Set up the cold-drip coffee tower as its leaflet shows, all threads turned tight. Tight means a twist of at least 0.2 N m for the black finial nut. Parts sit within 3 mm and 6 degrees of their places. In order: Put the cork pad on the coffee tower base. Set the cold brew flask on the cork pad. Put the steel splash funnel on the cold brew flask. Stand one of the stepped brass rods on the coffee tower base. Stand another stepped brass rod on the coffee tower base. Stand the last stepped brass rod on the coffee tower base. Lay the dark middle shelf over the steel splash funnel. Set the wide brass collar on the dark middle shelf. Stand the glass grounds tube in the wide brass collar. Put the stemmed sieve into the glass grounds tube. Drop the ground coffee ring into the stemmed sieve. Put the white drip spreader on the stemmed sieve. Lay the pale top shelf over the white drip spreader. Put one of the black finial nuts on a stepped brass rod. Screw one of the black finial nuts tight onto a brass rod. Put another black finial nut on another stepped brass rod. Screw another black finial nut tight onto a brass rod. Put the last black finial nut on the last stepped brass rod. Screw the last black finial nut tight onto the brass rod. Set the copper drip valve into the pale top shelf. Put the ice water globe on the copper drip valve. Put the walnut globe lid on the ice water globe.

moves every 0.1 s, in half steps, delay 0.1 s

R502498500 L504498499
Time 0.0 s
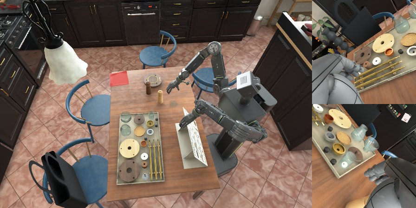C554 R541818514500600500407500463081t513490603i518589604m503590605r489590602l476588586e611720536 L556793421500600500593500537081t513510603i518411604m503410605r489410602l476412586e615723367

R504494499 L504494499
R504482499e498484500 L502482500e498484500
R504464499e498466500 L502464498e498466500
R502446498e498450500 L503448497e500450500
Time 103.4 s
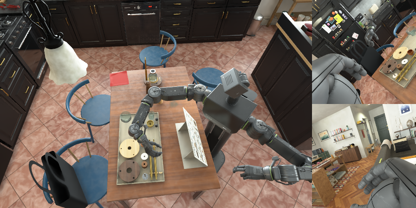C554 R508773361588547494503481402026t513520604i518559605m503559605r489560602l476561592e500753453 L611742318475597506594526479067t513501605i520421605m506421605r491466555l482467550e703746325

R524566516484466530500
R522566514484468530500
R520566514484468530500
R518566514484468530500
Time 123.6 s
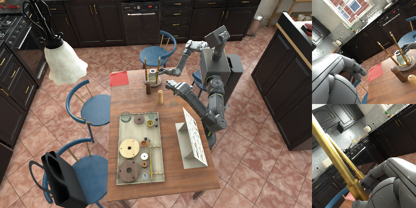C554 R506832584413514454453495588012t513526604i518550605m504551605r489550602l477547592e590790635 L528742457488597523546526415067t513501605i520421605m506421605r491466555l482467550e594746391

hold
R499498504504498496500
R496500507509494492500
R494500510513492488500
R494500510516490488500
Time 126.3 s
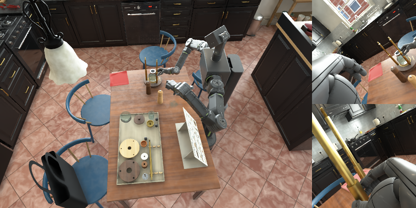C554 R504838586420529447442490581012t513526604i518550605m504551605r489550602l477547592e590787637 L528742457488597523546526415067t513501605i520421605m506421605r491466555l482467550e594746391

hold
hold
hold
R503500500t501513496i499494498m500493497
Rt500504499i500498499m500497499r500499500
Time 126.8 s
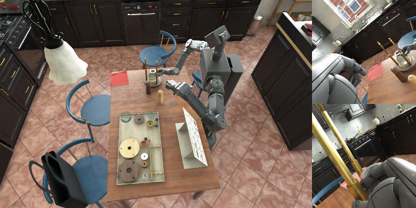C554 R504841586420529447442490581012t513526604i518551605m504551605r489550602l477547592e590788636 L528742457488597523546526415067t513501605i520421605m506421605r491466555l482467550e594746391

Rt500499500i500501500m500501500r500501500l500501500
Rt500499500i500501500m500501500r500502500l500502500
Rt500499500i500502500m500502500r500503500l500503500
Rt500498500i500503500m500502500r500503500l500503500
Rt499495500i500506500m500506500r500506500l500506500
Rt499496500r500506500l500508500
Rt499498500l501508500
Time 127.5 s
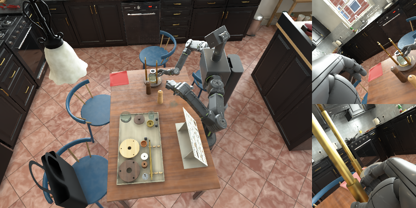C554 R504841586420529447442490581020t513522604i518555605m504554606r489554603l476551592e589789636 L528742457488597523546526415067t513501605i520421605m506421605r491466555l482467550e594746391

Ri499501500l500507500
Rm499500500
hold
R501500499
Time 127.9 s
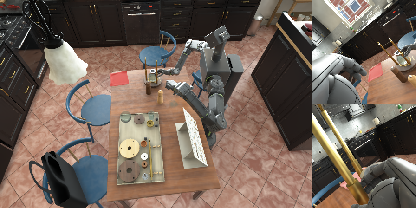C554 R504841586420529447442490581025t512520604i518558605m504558606r489559603l477560592e589789636 L528742457488597523546526415067t513501605i520421605m506421605r491466555l482467550e594746391

hold
hold
R503498500
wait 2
R521492513
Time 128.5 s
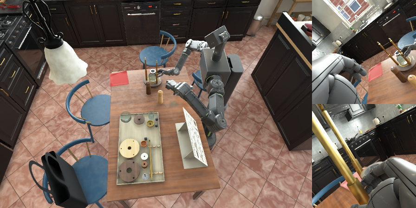C554 R504841586420529447442490581025t512520604i517558605m503558606r489559603l476560592e589789636 L528742457488597523546526415067t513501605i520421605m506421605r491466555l482467550e594746391

R537484525500498500500
R544474531503494503500
R540462527506490505500
R530444521513482509500
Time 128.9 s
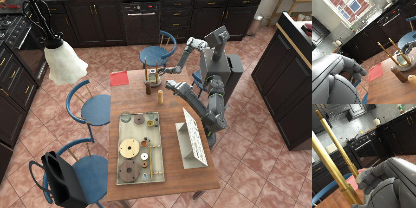C554 R509838589421529446441489580025t512520604i517558605m503558606r489559603l476560592e593785639 L528742457488597523546526415067t513501605i520421605m506421605r491466555l482467550e594746391

R522426517519474512500
R516414515525468514500
R512410513526466515500
R509410511526464515500
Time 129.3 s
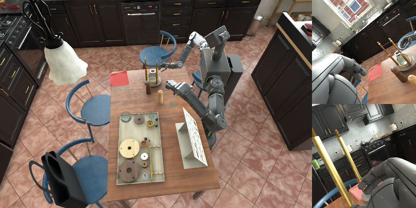C554 R513825592428532438431476568025t512520604i517558605m503558606r489559603l476560592e598774645 L528742457488597523546526415067t513501605i520421605m506421605r491466555l482467550e594746391

R506410508526464515500
R502410504526464515500
R499410501526466515500
R494410498526466515500
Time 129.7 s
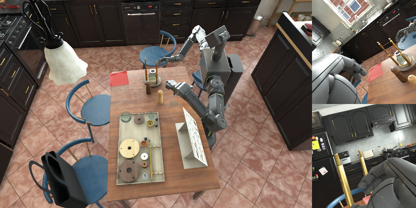C554 R514810593440537429421460547025t512520604i517558605m503558606r489559603l476560592e604760648 L528742457488597523546526415067t513501605i520421605m506421605r491466555l482467550e594746391

R490408494526466515500
R485410490526464515500
R479410487526464515500
R475412486526466515500
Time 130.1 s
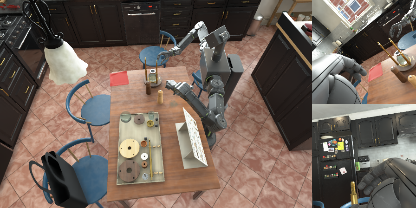C554 R512795592451544425418448522025t512520604i517558605m503558606r489559603l476560592e608752649 L528742457488597523546526415067t513501605i520421605m506421605r491466555l482467550e594746391

R472412483526466515500
R474418485525470514500
R475426486523472513500
R480442490519478512500
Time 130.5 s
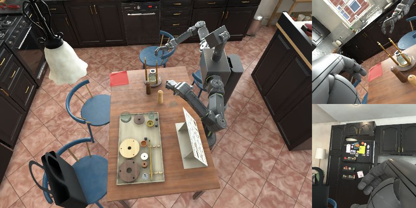C554 R508780589463553424421439497025t512520604i517558605m503558606r489559603l476560592e607750649 L528742457488597523546526415067t513501605i520421605m506421605r491466555l482467550e594746391

R485456492515484508500
R494474495507490504500
R498486496
hold
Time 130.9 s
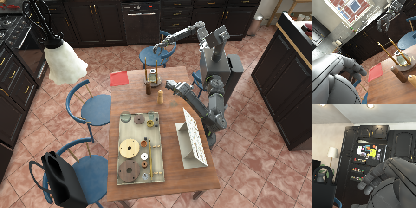C554 R505773588468557425424437484025t512520604i517558605m503558606r489559603l476560592e605751649 L528742457488597523546526415067t513501605i520421605m506421605r491466555l482467550e594746391

hold
R503500500
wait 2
B501502502
B503507510
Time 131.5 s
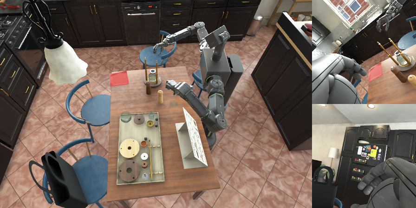C554 R505773587468557425424437484025t512520604i517558605m503558606r489559603l476560592e604752649 L528742457488597523546526415067t513501605i520421605m506421605r491466555l482467550e594746391

B505514521
R501498493501500501500 B508522532
B510530542
B512537552
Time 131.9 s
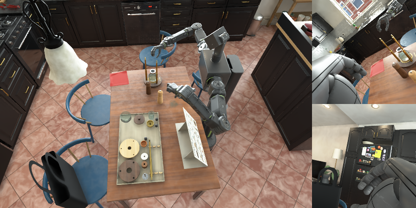C554 R499773576472557423425437480025t512520604i517558605m503558606r489559603l476560592e595752642 L530742447486597521551525418067t513501605i520421605m506421605r491466555l482467550e599746384

B514542560
B515547567
B516551572
B517554576
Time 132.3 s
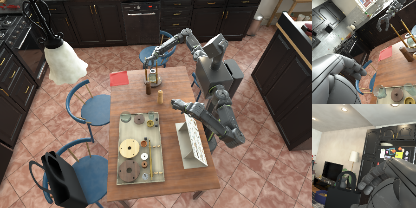C554 R486773535486557419430436467025t512520604i517558605m503558606r489559603l476560592e568751617 L538742413483597519565526428067t513501605i520421605m506421605r491466555l482467550e617746364

B517556579
B517557581
B517557580
B517555577
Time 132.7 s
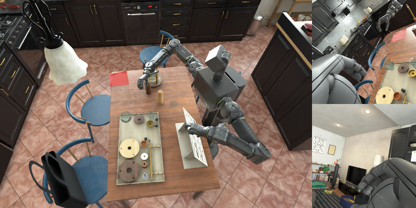C554 R479773478505557418440437452025t512520604i517558605m503558606r489559603l476560592e541751578 L558742371479597515580526445067t513501605i520421605m506421605r491466555l482467550e647746342

B516552573
B515548568
B514543561
B512537553
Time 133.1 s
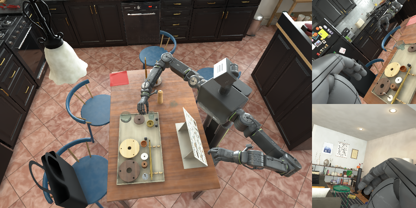C554 R486773423523558421452437440025t512520604i517558605m503558606r489559603l476560592e523751535 L586742337476597510590526464067t513501605i520421605m506421605r491466555l482467550e679746329

B510530544
B508523534
B506516523
B503508512
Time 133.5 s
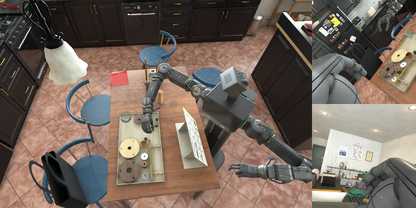C554 R496773392533558425461437434025t512520604i517558605m503558606r489559603l476560592e518751507 L607742320475597507594526477067t513501605i520421605m506421605r491466555l482467550e699746324

R498500506
hold
hold
hold
